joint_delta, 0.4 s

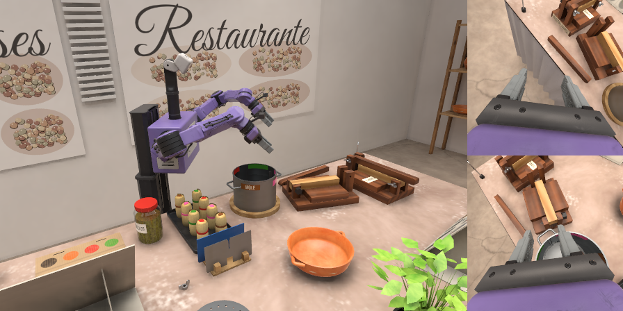R joints 137 62 64 122 60 76 33, 543 -208 265, 70 10 -70, 14 -99 0, 50. L joints 124 64 79 121 54 83 29, 544 209 268, 70 -10 -71, -14 -99 0, 70. Torso joints 633. Base. Camera 556 -1538 752, -12 92 -37, 99 12 -3

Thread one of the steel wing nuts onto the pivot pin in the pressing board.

R501502499502500500499500 L499499500499499500501500 B500500393
